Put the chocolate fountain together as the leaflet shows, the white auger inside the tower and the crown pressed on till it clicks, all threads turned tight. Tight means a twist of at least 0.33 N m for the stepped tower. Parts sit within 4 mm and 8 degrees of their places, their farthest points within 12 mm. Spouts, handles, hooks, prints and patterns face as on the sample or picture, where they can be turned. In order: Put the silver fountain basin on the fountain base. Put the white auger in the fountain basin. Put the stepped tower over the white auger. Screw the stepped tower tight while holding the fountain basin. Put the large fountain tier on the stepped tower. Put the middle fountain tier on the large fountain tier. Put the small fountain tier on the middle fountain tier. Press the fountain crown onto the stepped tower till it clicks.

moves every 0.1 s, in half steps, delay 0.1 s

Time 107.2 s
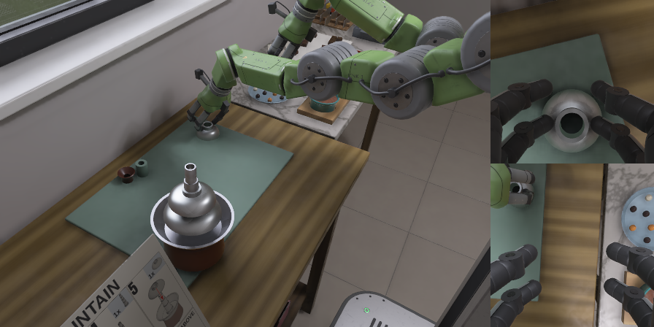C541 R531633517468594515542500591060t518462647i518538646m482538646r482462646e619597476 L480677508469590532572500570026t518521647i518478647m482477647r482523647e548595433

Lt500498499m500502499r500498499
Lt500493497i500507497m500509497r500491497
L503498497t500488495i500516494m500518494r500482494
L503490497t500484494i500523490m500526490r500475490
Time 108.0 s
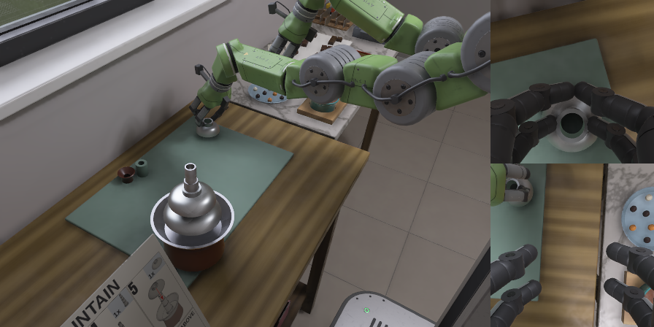C541 R531633517468594515542500591060t518462647i518538646m482538646r482462646e619597476 L480671508469590532572500570010t518514645i518488645m482479647r482522647e550597431

Lm500505500r500494500
Lm500507499r500493499
Lm500508498r500493498
Lr500492498
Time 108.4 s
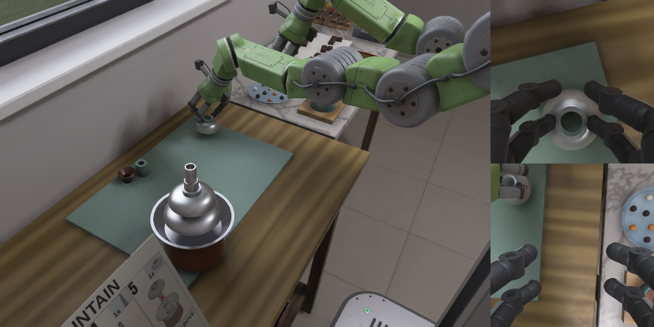C541 R531633517468594515542500591060t518462647i518538646m482538646r482462646e619597476 L480670508469590532572500570019t518517646i518483647m482478648r482521648e550596431

Lm500509497r500491497
hold
Lm500510496r500490496
L503498495m500511496
Lr500489496
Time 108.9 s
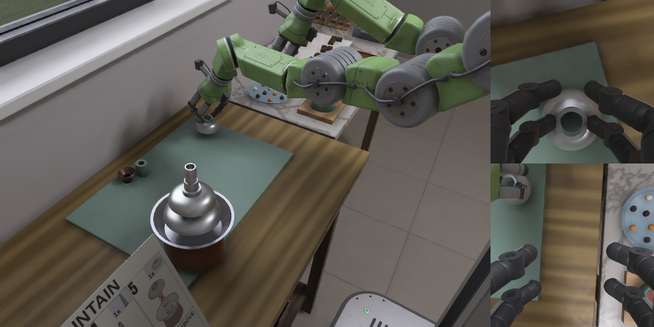C541 R531633517468593515542500591060t518462647i518538646m482538646r482462646e619597476 L480670507469590532572500570019t518517646i518483647m482479648r482521648e550596431

Lm500512496
Lr500488496
L502484491m500513496
L503464481500496500500r500487496
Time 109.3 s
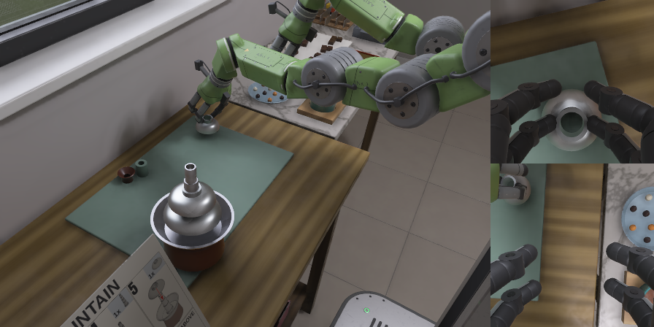C541 R531633517468594515542500591060t518462647i518538646m482538646r482462646e619597476 L480669507469590532572500570019t518517646i518483647m482479647r482521647e551597430

L502442460500492500500m500514495r500486495
L502428439500490500500
L502420423500488500500m500515495r500485495
R501498498500500500500 L502420415500488500500
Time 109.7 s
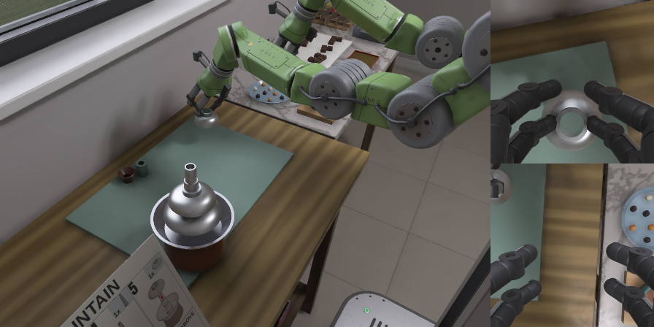C541 R531633517468594515542500591060t518462647i518538646m482538646r482462646e619597476 L480656496467589530567500574019t518517646i518483647m482479647r482521647e555601422

R501498498 L500426409500488500500m500516494r500484494e520512451
L500430407500488500500m500517494e512512453
L501434404499488498500r500483494
L501436404498488499500m500518493
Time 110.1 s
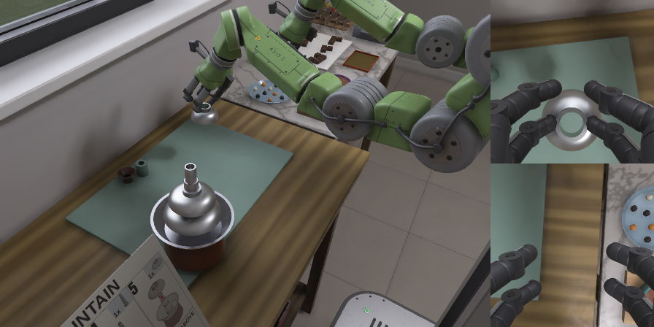C541 R531633517468594515542500591060t518462647i518538646m482538646r482462646e618596476 L480641477464589528560500580019t518517646i518483647m482479647r482521647e560603411

L501438402498486499500r500482494
L500440401498486499500m500519493
L501442396499486498500
L501446396500488500500m500520493r500481493
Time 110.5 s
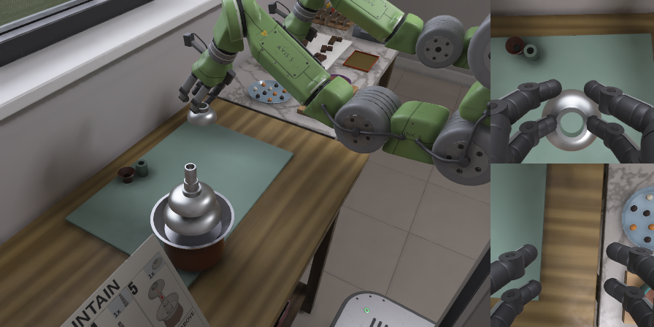C541 R531633517468594515542500591060t518462647i518538646m482538646r482462646e618596476 L480629457462589524553500585019t518517646i518483647m482479647r482521647e563602402

L501450396498488501500r500480493
L501452394498486499500m500520492
L500454392499486498500m500521492r500479492
L500458390499486498500e505490465
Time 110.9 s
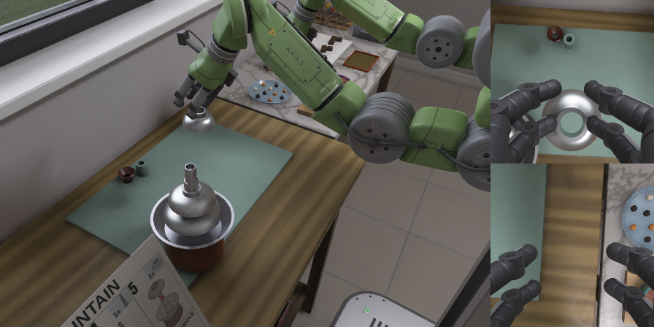C541 R531633517468594515542500591060t518462647i518538646m482538646r482462646e618596476 L480619435460589521545500589019t518517646i518483647m482480647r482521647e566600393

Re498498501 L500464390498486499500m500522492r500478492e500502469
L502468390498484501500e500502471
L502474390500484500500m500523491
L502484390499484498500r500477491
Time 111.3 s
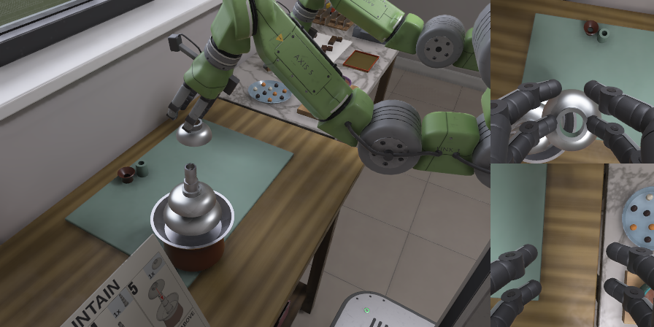C541 R531633517468594515542500591060t518462647i518538646m482538646r482462646e618596476 L480612413458589516535500594019t518517646i518483647m482480647r482521647e568600386

L500498409498486499500
L502514437498488501500m500524491r500476491
L501528467498492501500m500524490
L503536487m500525490r500475490
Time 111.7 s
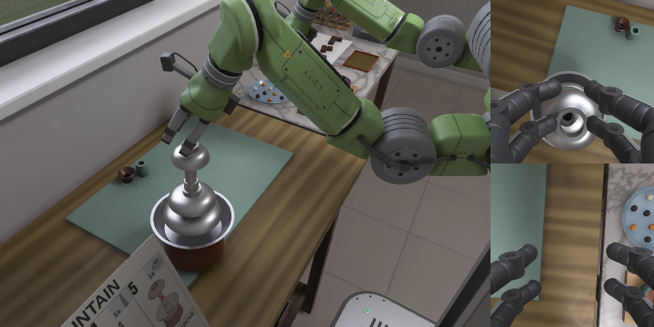C541 R531633517468594515542500591060t518462647i518538646m482538646r482462646e618596476 L479615398457589512528500596019t518517646i518483647m482480647r482520647e570601382

L501530498
L502516501m500526490r500474490
Lm500526489
L504498499r500474489
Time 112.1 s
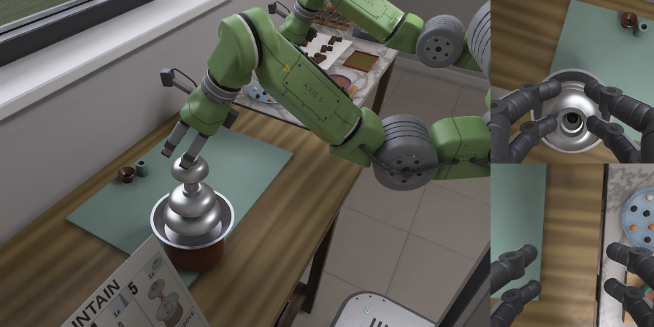C541 R531633517468594515542500591060t518462647i518538646m482538646r482462646e618596476 L479619398457589512527500596019t518517646i518483647m482480647r482520647e571603382

Lm500527489r500473489
L504506499
L504520501501500498500m500528488r500472488
L504530501
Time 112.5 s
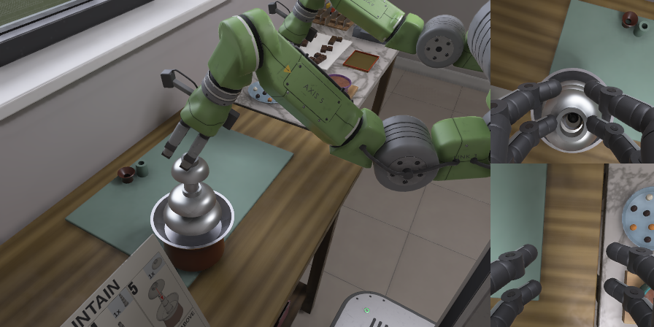C541 R531633517468594515542500591060t518462647i518538646m482538646r482462646e618596476 L480621398457590512527500596019t518517646i518483647m482480647r482520647e572604382

L502534501
L504534499m500529488r500471488
L504530499m500529487r500471487
L504522499m500530487
